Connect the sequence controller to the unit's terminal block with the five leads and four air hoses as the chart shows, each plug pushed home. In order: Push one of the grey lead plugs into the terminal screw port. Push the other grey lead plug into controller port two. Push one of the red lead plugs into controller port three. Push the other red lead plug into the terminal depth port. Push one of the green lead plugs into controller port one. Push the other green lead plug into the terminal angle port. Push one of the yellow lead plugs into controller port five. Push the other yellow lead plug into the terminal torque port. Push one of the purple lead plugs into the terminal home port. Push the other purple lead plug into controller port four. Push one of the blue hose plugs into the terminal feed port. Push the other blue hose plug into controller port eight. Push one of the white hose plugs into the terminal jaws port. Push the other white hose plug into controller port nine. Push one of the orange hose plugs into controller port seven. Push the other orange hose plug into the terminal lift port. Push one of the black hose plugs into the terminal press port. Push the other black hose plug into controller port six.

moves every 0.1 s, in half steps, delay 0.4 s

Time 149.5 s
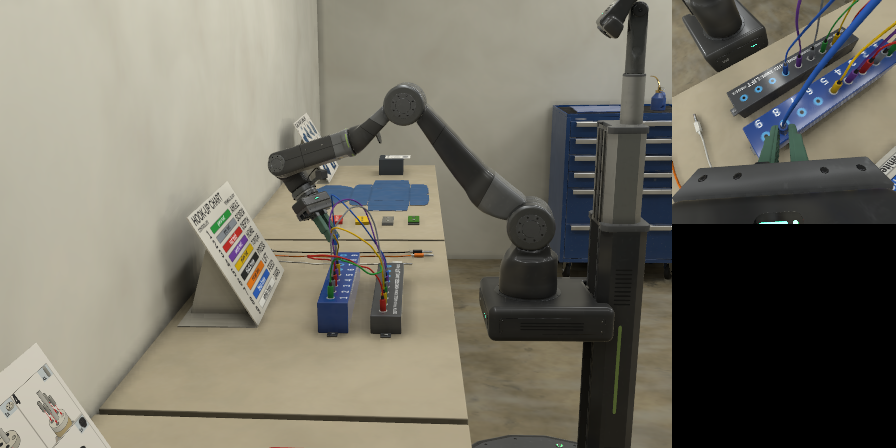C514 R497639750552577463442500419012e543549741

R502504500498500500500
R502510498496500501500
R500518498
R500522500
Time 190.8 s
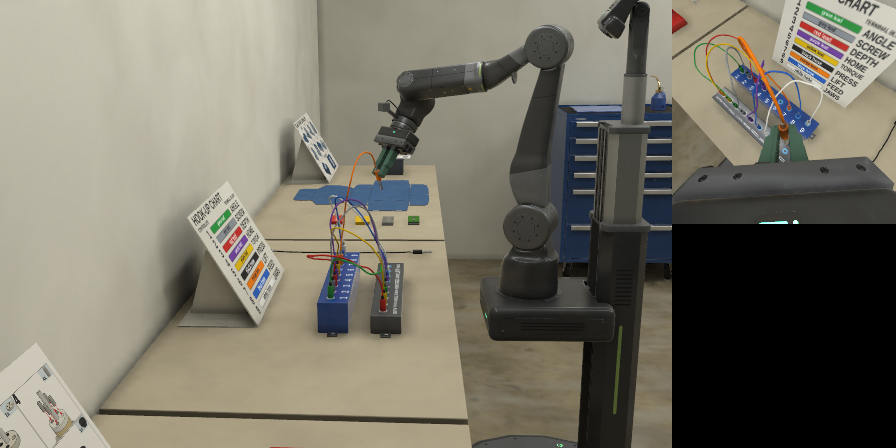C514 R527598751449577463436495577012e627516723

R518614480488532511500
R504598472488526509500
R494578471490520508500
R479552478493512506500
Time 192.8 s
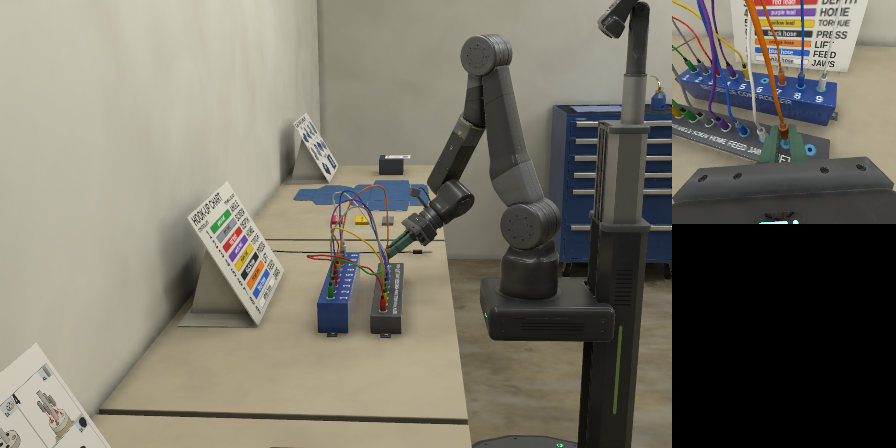C514 R530648744421557480475500597012e592522748

R502536500
R500530500
R500518500
R500510500
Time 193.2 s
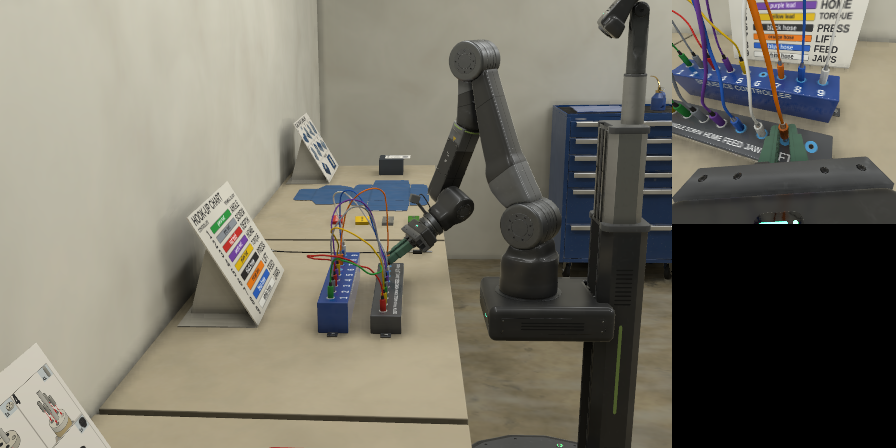C514 R530653744420557480475500597012e585525756

R500502500
R500498500
hold
hold
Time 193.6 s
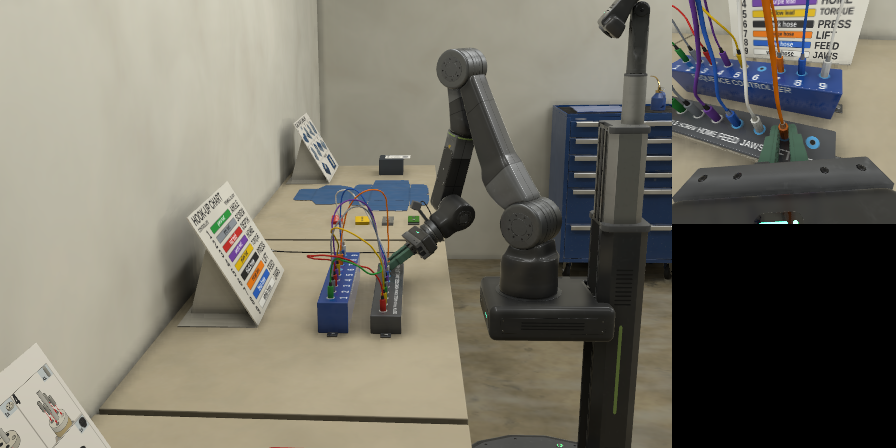C514 R530656744419555479475500597012e580530763

hold
hold
hold
hold
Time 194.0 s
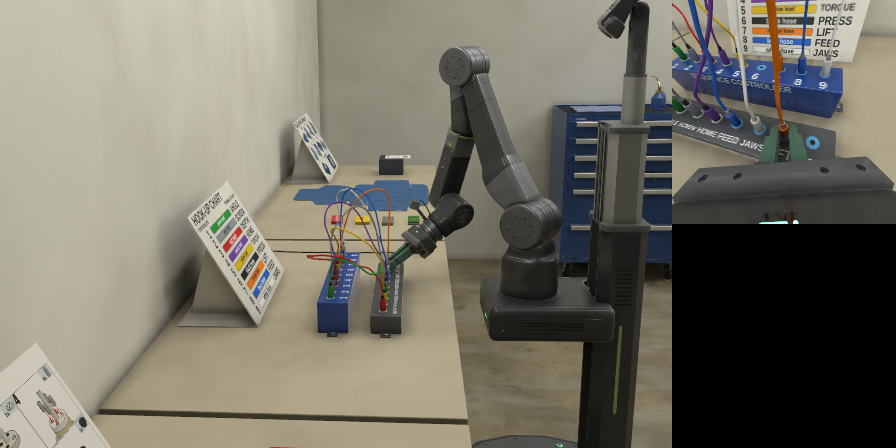C514 R530656744421557480475500597012e581528760

R502498500500500500515
R502498500500500500508
hold
hold
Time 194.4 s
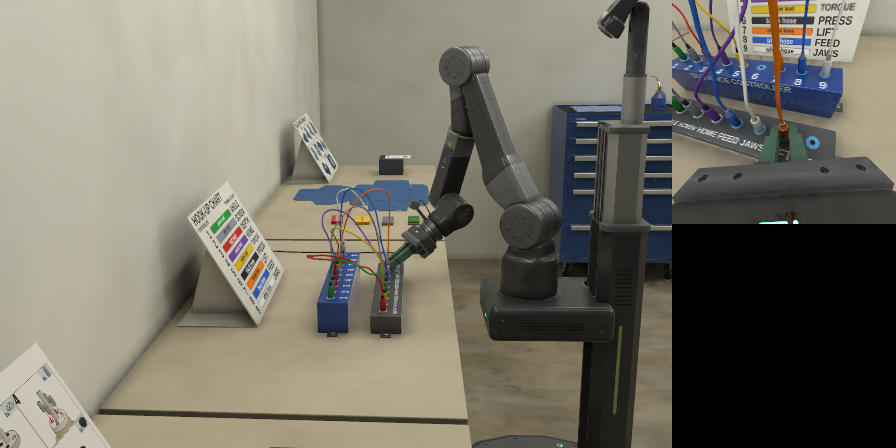C514 R530656744421557480475500597012e581528760

hold
hold
R504496499
R521484504
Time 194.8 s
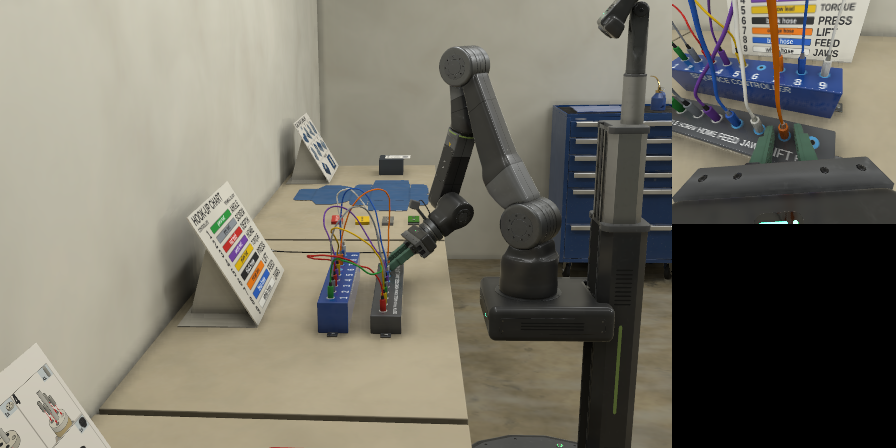C514 R530656744421557480475500597027e581528760

R537468508
R545448510
R544436513
R537436520498496492500
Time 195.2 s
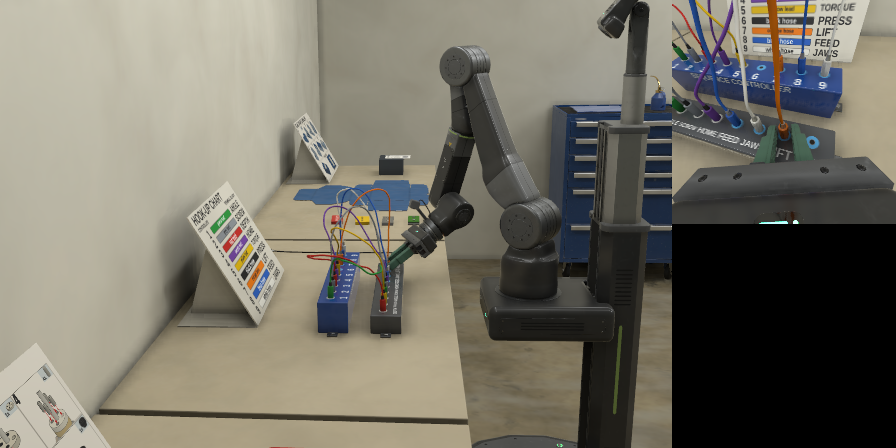C514 R530656744421557480475500597020e582528760

R527448537498490482508
R514470562497480468500
R505494587496470454500
R504512603496464435500
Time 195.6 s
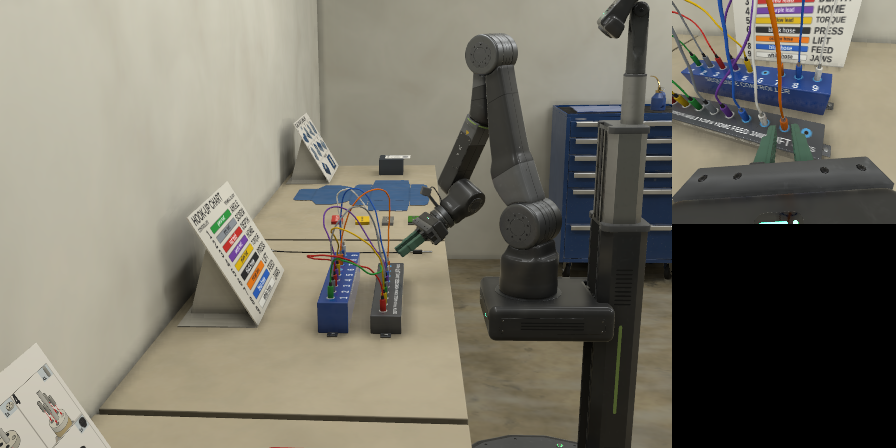C514 R539646747420557479475500597020e599520747

R508524613499466422500
R510532619503476411500
R510538619508488406500
R511540614516502404500
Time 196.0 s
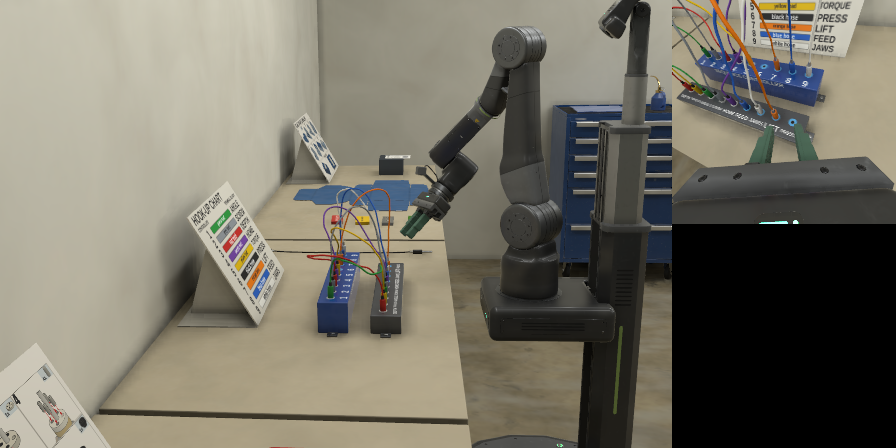C514 R543639759438571468463509592028e608517738

R513540606524512407500
R513536597534516411500
R510532594541518415500
R510530592548518420500
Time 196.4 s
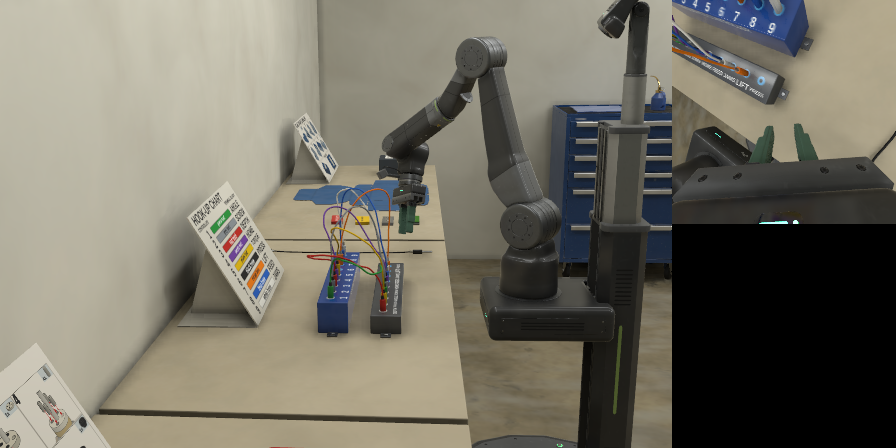C514 R545645783496592461460534585028e587524754

R511532586547514426500
R512534565539510444500
R513534542527506465500
R510522518515502482500
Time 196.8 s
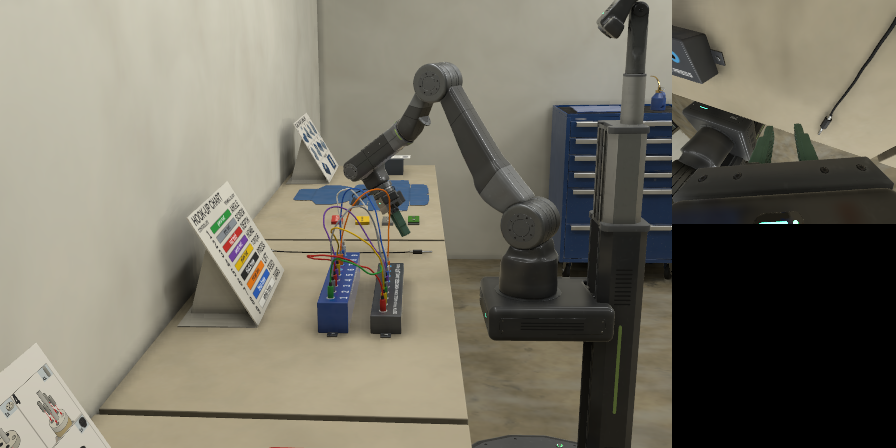C514 R548652805552583477493530595028e562541767

R503508505
hold
hold
hold
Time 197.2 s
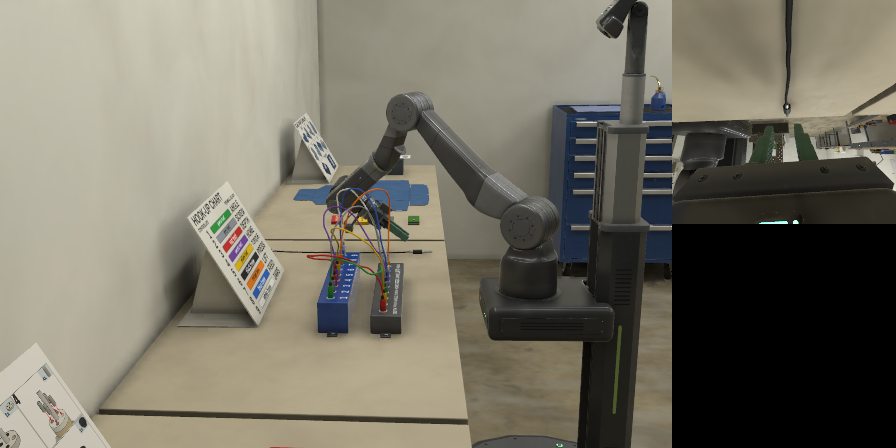C514 R550659819580560492509502600028e547559776

hold
R501500496
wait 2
R505500497
R520510496
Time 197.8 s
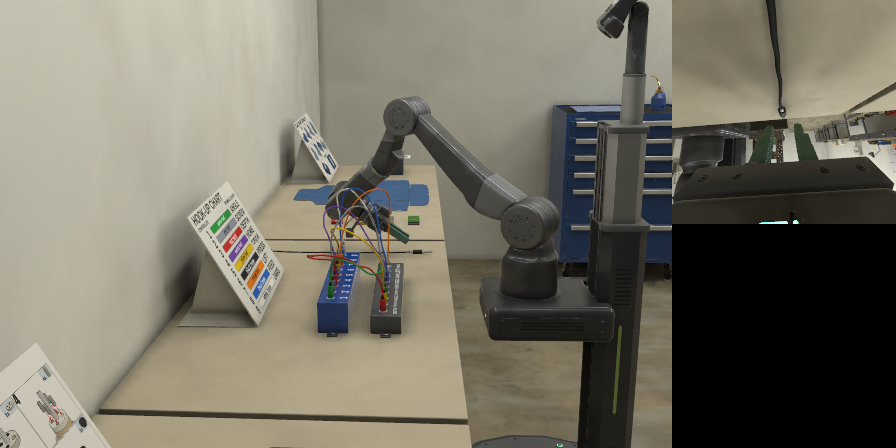C514 R550660820582557493509500600028e546561776

R534520495
R538526496
R532526495
R520524496
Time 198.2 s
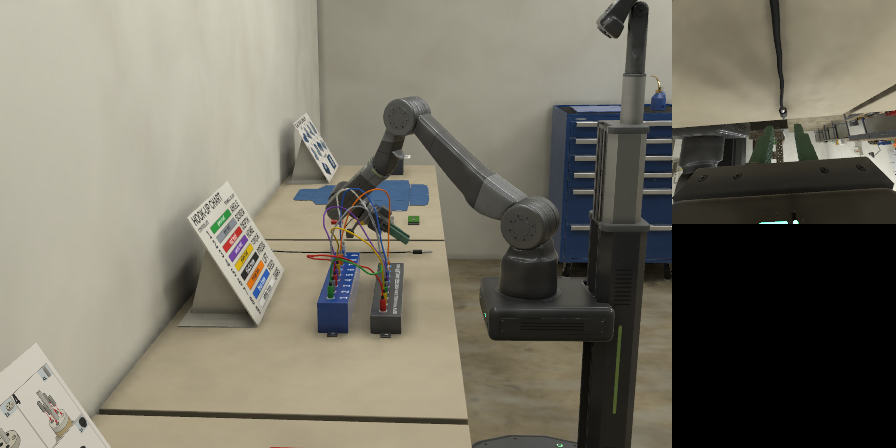C514 R551660820582557493509500600028e546561776

R511522495
R505514497
hold
hold
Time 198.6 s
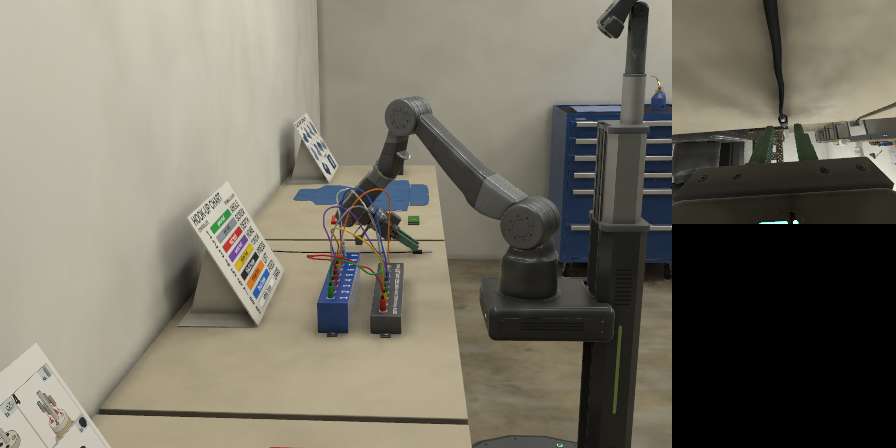C514 R558666819582557493509500600028e547562778

R502498500500500500472
hold
hold
hold
hold
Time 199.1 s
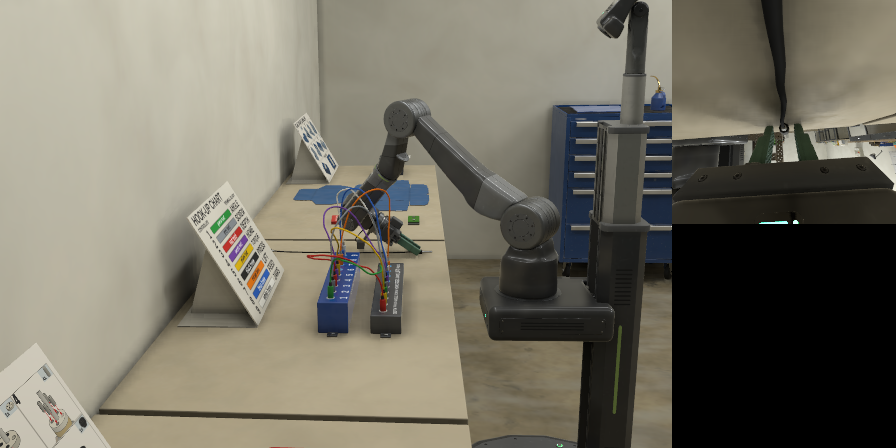C514 R558669819582557493509500600028e547563779

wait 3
R502476498
R500454492497498507500
R494446464490494527500
R489452433482492549500
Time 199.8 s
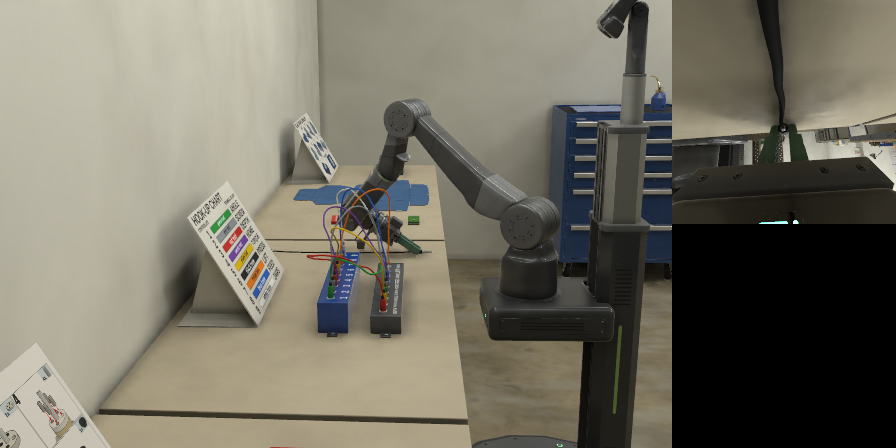C514 R558669819582557493509500600012e547563779

R484458409478488566500
R478466398476486577500
R474468391479486582500
R473466385484488583500
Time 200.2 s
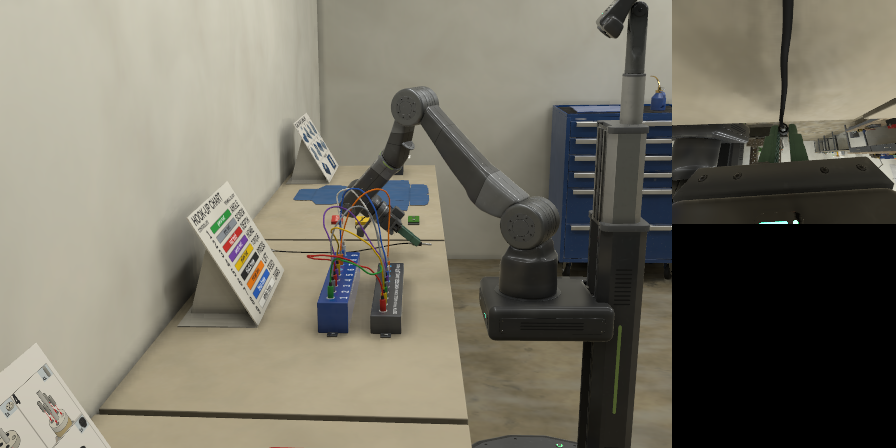C514 R557660814574567492505506600012e552555775

R472462383490494584500
R470462384496500583500
R468464384502508584500
R465468387506512581500
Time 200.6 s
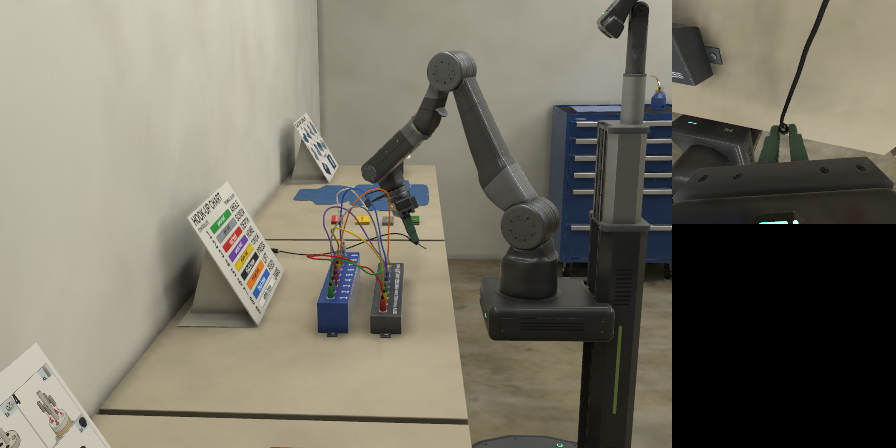C514 R553653793529595485487519597012e573531758

R465482405506512564500
R464500430506510546500
R460512460503506524500
R457514481500502510500
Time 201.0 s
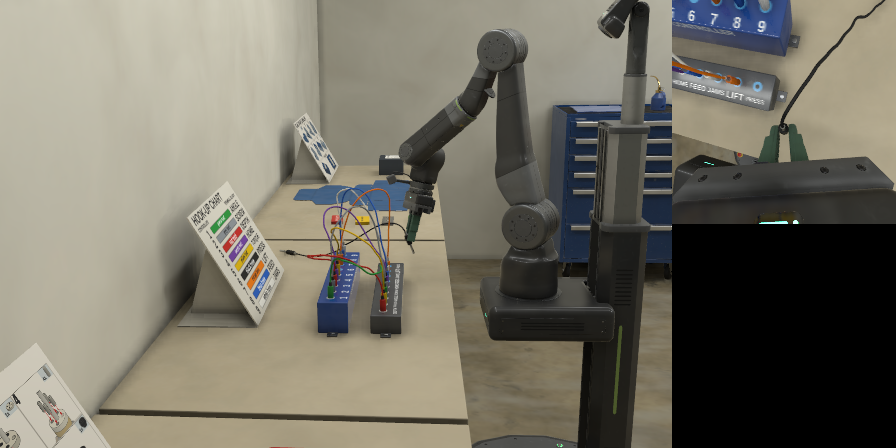C514 R546646768470594485479509597012e601518738

R455514491
R462512494
R478506495
hold
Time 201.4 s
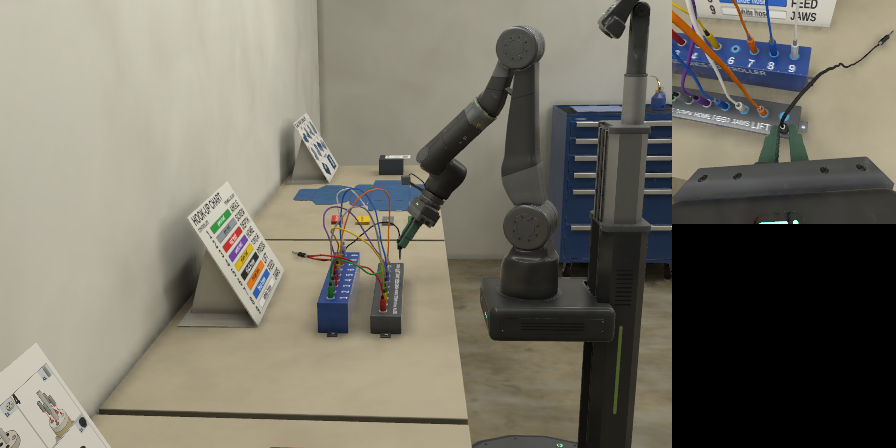C514 R540646756445583491484500599012e610516731

hold
R500500500
hold
hold
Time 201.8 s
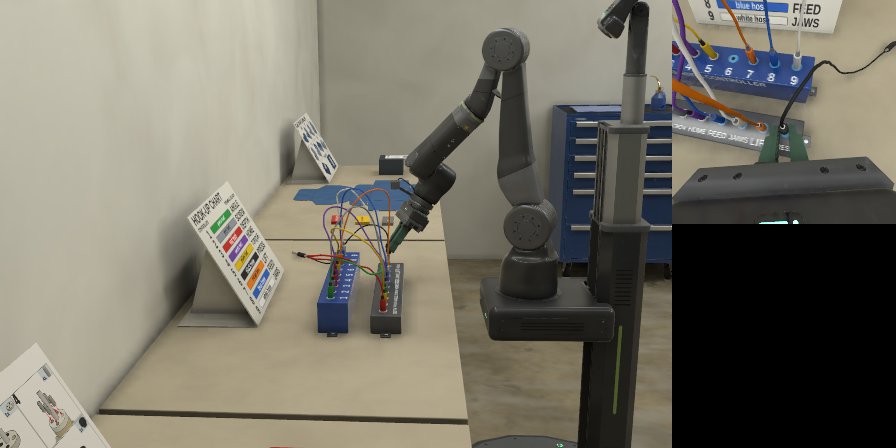C514 R532648755444582490483500599012e602517734

hold
hold
R500504500498500500500
R500510500
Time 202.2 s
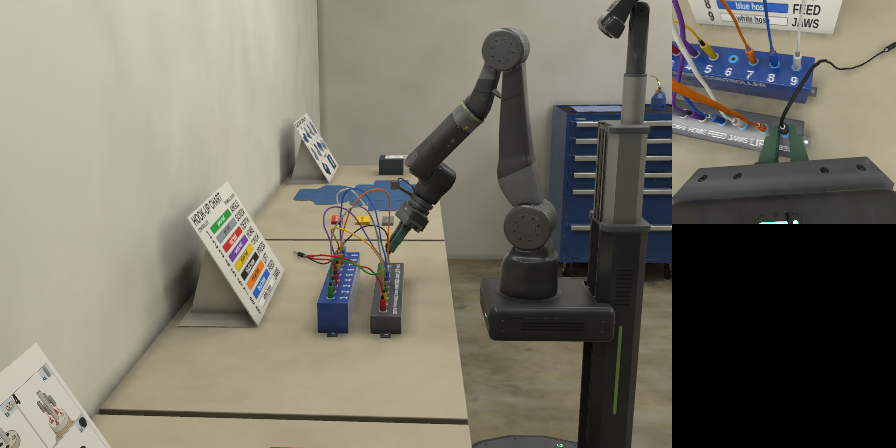C514 R532648755443582490483500599012e602517734

R500516500498500498500
R500522500
R500528500
R502532498
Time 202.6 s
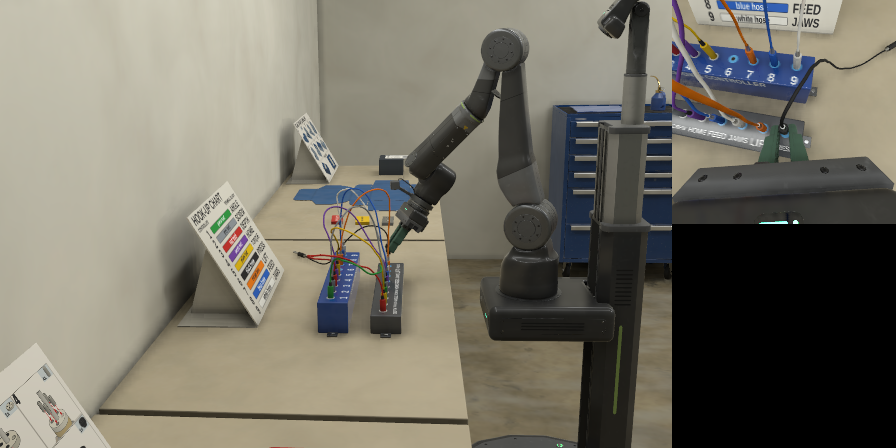C514 R532649755443582490484501599012e602518734

R502534498
R502534498
R500528498
hold
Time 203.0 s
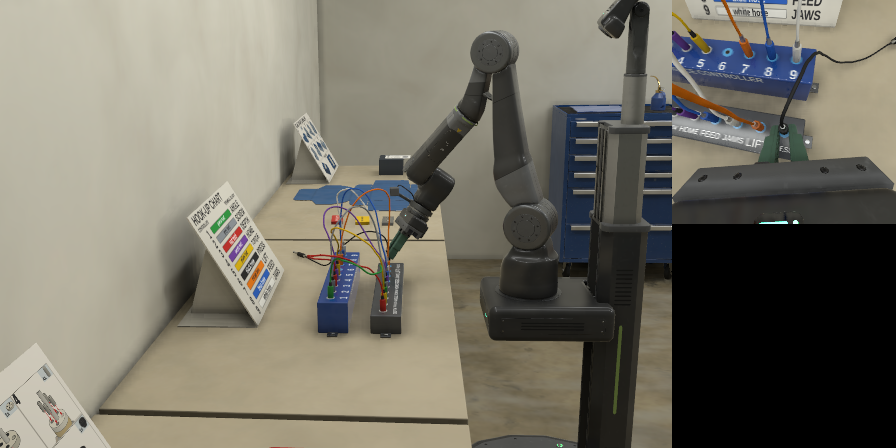C514 R531654755444582489484501599012e596519738

R502506500
R500498500
hold
hold
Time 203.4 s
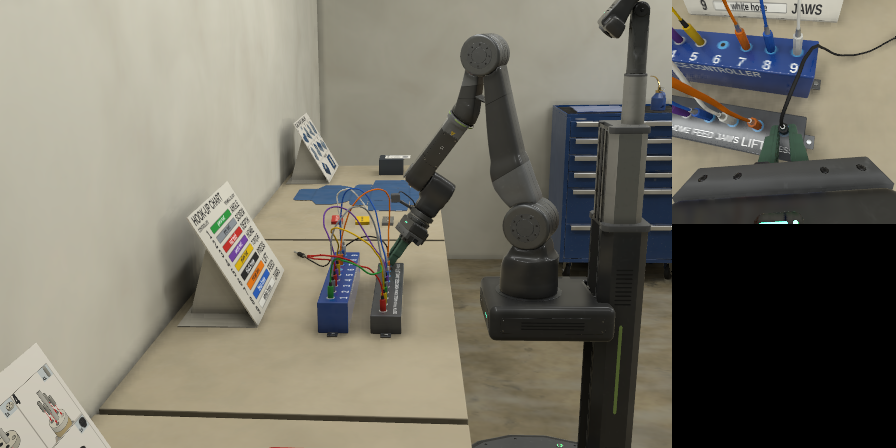C514 R531657755442581489484501599013e591521742

R502496500
hold
hold
R502498500500500500514
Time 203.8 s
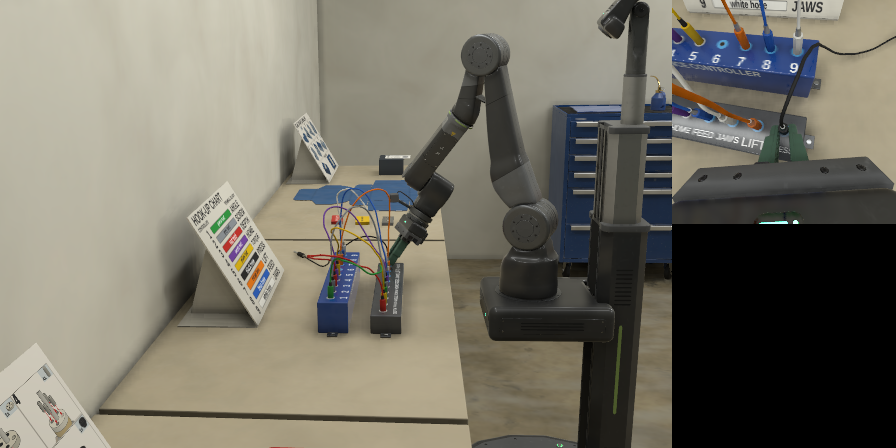C514 R531657755444582489483502599012e591521741

R502498500500500500507
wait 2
R504496499
R518486500
R538470504
R546450506
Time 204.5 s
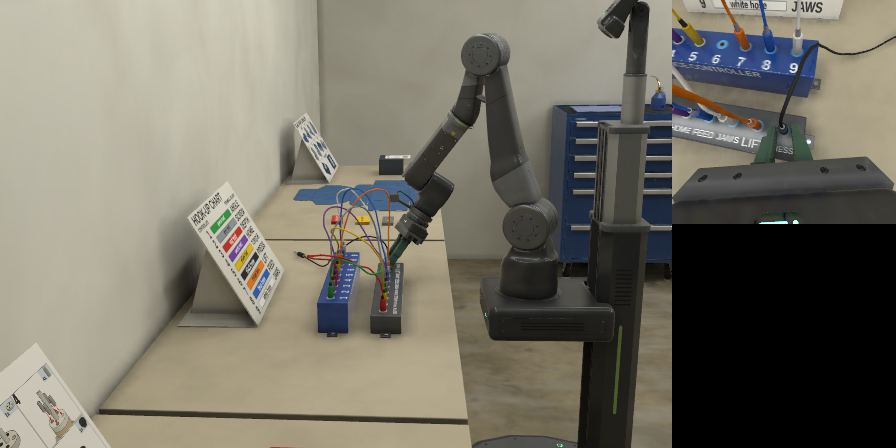C514 R531657755444582489484502599019e591520741

R545436509504498501500
R524430525520484498500
R498436548538470496508
R466456571555458488500
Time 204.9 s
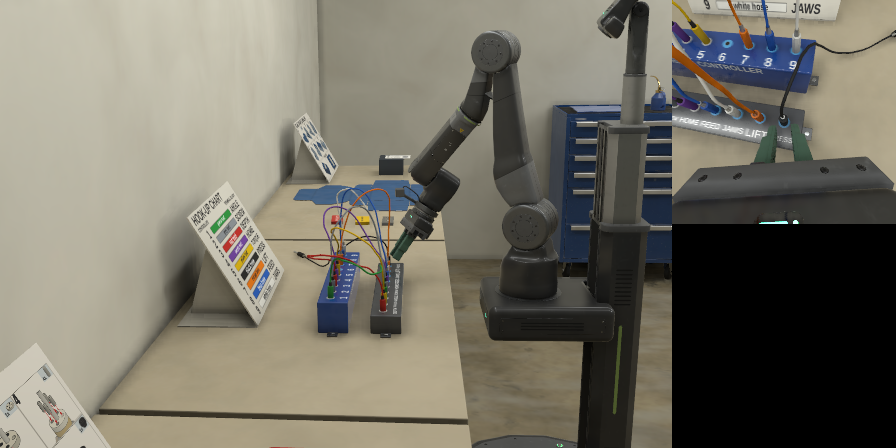C514 R537652756444582489483502599019e597519738

R445476586566450483500
R433486586567448479500
R438490579564450476500
R443494576562450474500
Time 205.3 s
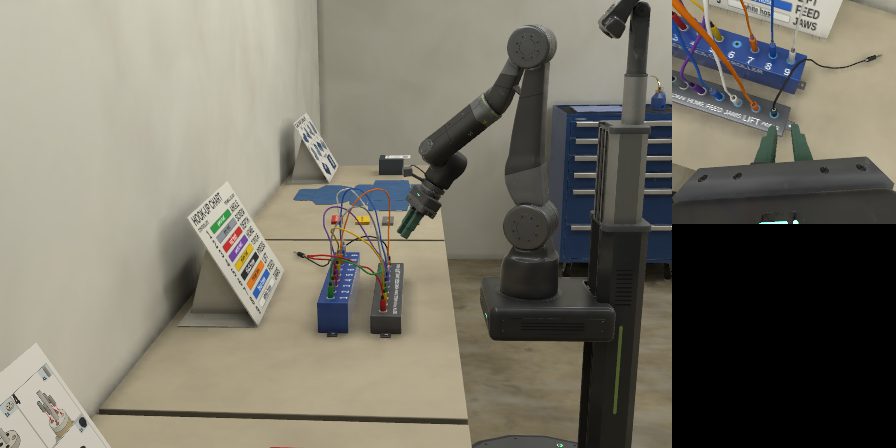C514 R540639763447584496469484594019e616516728

R445498574559450473500
R445502574558452473500
R442506572555452471500
R440512571553452470500
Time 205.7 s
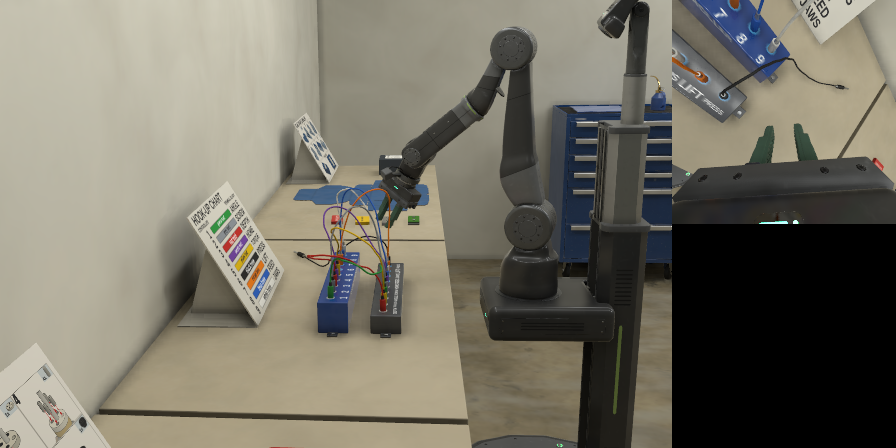C514 R528636780458589520434456560027e606517732

R435518568551452470500
R428526563549450473500
R420534555546448476500
R407546543542448478500
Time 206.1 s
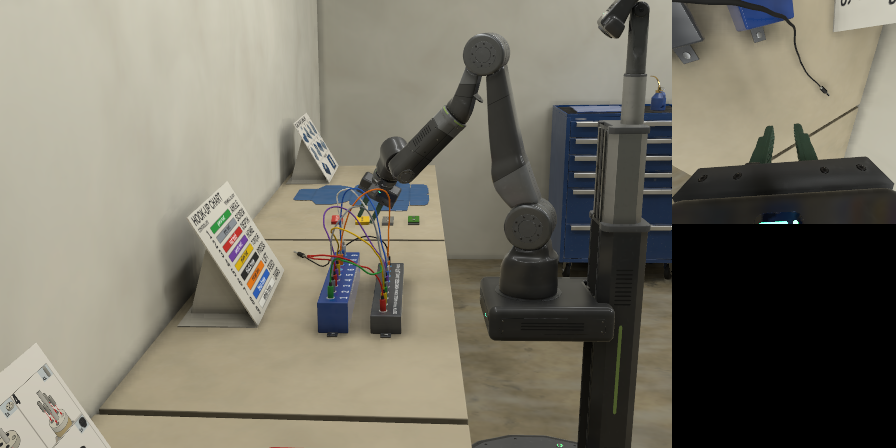C514 R516636796466584542411457513027e591520738

R396554531537448484500
R393562517530452489500
R397564508523458491500
R421558505515470493500
